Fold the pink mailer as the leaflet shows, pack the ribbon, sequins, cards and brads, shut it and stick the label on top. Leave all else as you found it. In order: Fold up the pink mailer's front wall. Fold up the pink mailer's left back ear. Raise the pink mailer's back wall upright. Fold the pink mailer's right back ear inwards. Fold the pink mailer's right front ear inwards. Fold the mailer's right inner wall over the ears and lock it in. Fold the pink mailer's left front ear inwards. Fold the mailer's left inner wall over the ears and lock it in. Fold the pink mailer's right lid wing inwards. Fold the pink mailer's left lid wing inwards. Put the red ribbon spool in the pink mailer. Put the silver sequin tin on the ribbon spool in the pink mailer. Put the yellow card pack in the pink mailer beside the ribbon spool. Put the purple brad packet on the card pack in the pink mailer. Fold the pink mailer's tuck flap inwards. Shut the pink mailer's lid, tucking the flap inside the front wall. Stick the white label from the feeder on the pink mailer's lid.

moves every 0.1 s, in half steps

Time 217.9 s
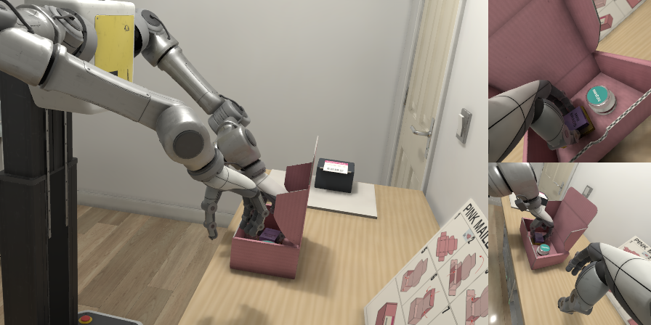C517 R502600471501600509587495548054t513516634i524586636m507587636r488587631e402515440 L529630534500600500405500532035t514476634i526425636m507425636r489453560e496584631

Lt500488498
Lt500488498
Lt500488498
Lt500491499i499504499m500504499
Lt500497500i500502500m500501500
Lt500500499i500499500m500499500
Lt500500499
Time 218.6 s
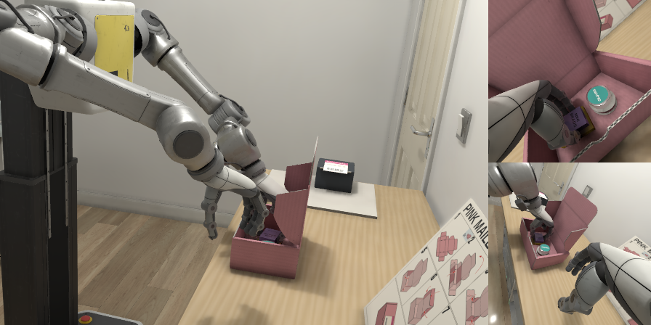C517 R502600471501600509587495548054t513516634i524586636m507587636r488587631e402515440 L529630534500600500405500532037t514477634i526424636m507424636r489453560e496584632

Lt500501500i500499500m500499500
Li500499500m500499500
Lt500503500i500497500m500497500
Lt499505500i500492500m500491500r500502503
Lt499507500i500491500m500491500r500503507
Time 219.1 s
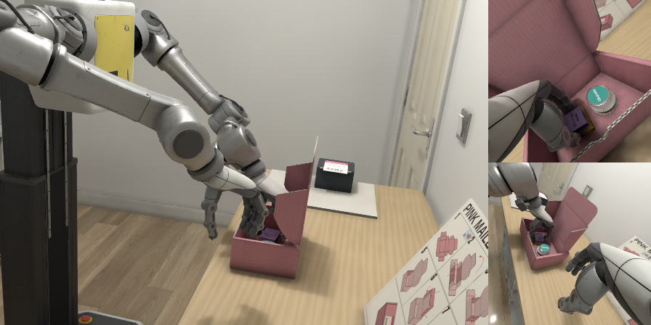C517 R502600471501600509587495548054t513516634i524586636m507587636r488587631e402515440 L529630534500600500405500532049t513482634i526417636m507417636r489454562e496584632

Lm500494499r500503507
Lt500502500r500501506
Lr500500504
Lr500500503
hold
hold
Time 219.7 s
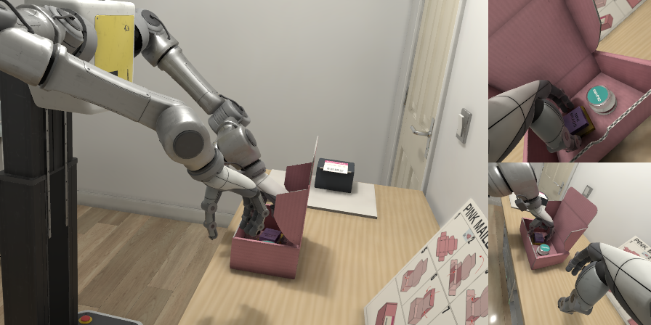C517 R502600471501600509587495548054t513516634i524586636m507587636r488587631e402515440 L529630534500600500405500532056t513485634i526413636m507413635r489456571e496584632

R515472511498508498500t501504500i500496500m500496500r500496500 L496450502t501497500i500503499m500503500
R531448520496518496500t501507500i500493500m500492500r500493500 L492408504500504500500t500492500i499504500e526466498
R537434524494522496500t502510500i500490499m500490499r500490500 L479402509500516500500t500499500i500501500m500501500e533462512
R538436526496522496500t502510500i500489499m500490499r500490500 L465424516500530500500t500498500i500502500m500501500
R539436524496522494500t502510500i500489500m500490500r500490500 L459448524500538502500t500502500i500500499
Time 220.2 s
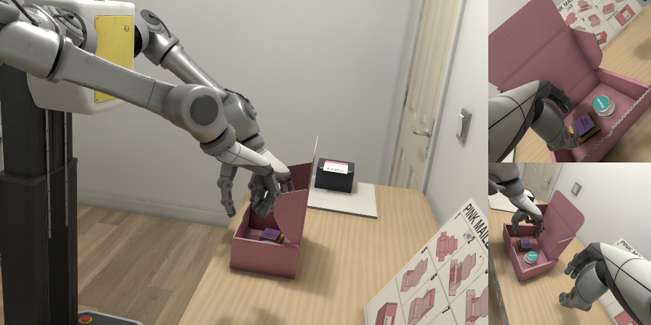C517 R510589474504600505593494536033t514526634i524575635m507576635r488576631e403513440 L525613535501600500409501542049t513481634i526416636m507415635r489456571e501578635

R539436524496524494500t501508500i500496500m500496500r500495500 L460466532500540502500i499500500
R539436524496524494500t500503500i500496500m500496500r500495500e532498504 L465482546500540502500t500501500i500499500
R537436524496522496500t500498500i500499500m500499500 L470490562500540500500
R540438526496522496500t500506498i500494499m500497499 L476494576500540500500
R540442530496522496500t500501500i500499500m500499500 L483498581500540502500
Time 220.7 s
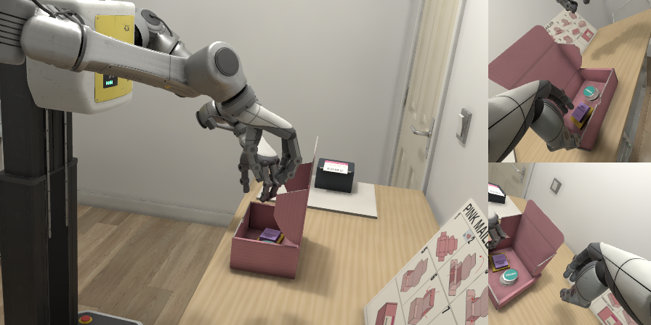C517 R521573480508600500598492516019t516532634i524567635m507569635r488568631e410513441 L517608548501600500429501571050t513482634i526416635m507416635r489456571e504575654

R540450540498520496500t500503500i500499500m500499500 L495500578500540502500
R541460550498520496500t500510497i499495498m500497499 L508502574500540502500
R542470558500518496500t500499500i500501500m500501500 L524502569500540502500
R542478562500516496500m500500501 L538502562500540502500e513438575
R540480562500516496500t499494502m500501501 L544504559500540502500
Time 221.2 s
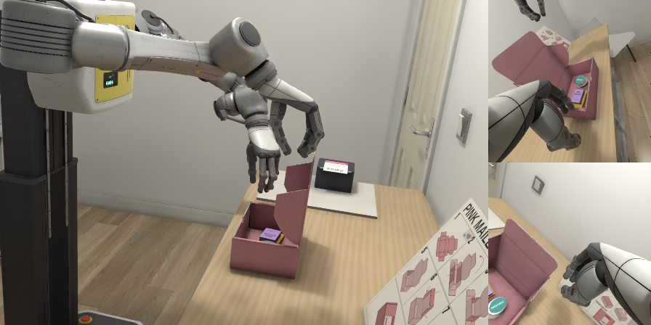C517 R532563492511599498599489499016t516535633i524566635m507568635r488568631e426517444 L520609566500600500459500591050t513482634i526416635m507416635r489456571e505565678

R540482564502516496500 L549506555500540502500
R538480564502516498500e578508533 L563510546492536502500
R538482564500514498500 L580520533486530503500
R534486568500512498500 L595530512478518505500
R530492570500510498500 L602538492472508508500
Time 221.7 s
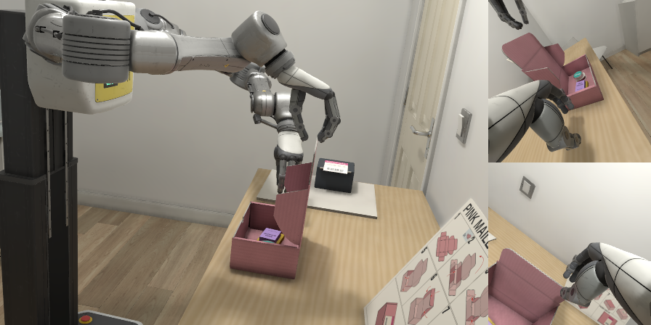C517 R543559508513599497598487485018t516533634i524567635m507568635r488568631e445520452 L539614575497600492487508599050t513482634i526416635m507416635r489456571e508553685

R522496573500506498500 L603542478469502510500
R514502573 L594542468469502510500
R511504576 L563540452466498508500
R511504576 L528534436462496508500
R509504576e555504547 L495532424462494508500
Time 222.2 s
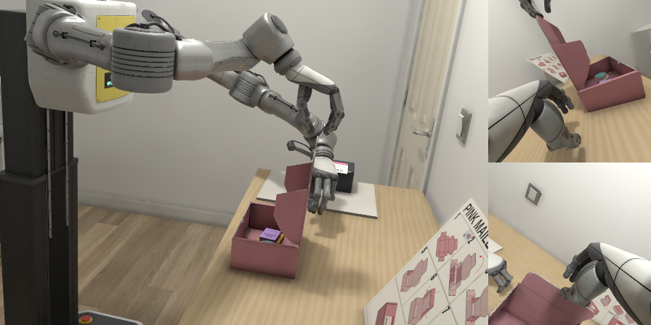C517 R548560527513599497597486482018t516533634i524567635m507568635r488568631e460523463 L559624563488592463485536592050t513482634i526416635m507416635r489456571e507566669

R508504572 L481526423464494506500
R505502546 L481516449478496503500
R501498518
L496498498498498500500
L496498500
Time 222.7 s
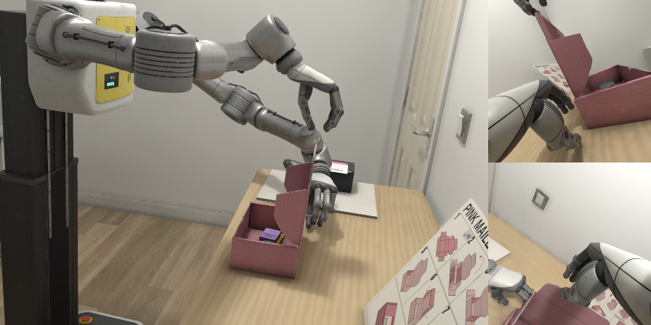C517 R550560537513599497597486482018t516533634i524567635m507568635r488568631e467523470 L556628552486584447481550585050t513482634i526416635m507416635r489456571e503577661

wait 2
L498498500
R496498500 L496496498
R496498500
hold
L498498502
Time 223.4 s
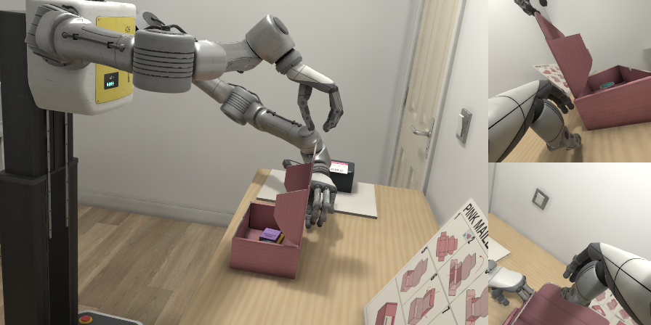C517 R550560537514599497597486482018t516533634i524567635m507568635r488568631e467524469 L556628551486584447481550584050t513482634i526416635m507416635r489456571e502577661

hold
R498502502 L494498496
R496510500500498500500 L487498489
R494516500 L481498487500498500500
R494518500 L482498493
R496518502 L482496501
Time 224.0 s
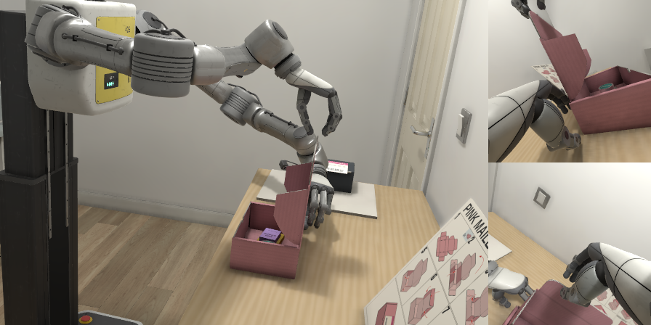C517 R549564537513599497598486483018t516533634i524567635m507568635r488568631e466526469 L554628549486584447480550584050t513482634i526416635m507416635r489456571e502578662

R498516502 L484498505
R498510502 L488498503
hold
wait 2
R498498500
Rt500502500m500498500r500498500
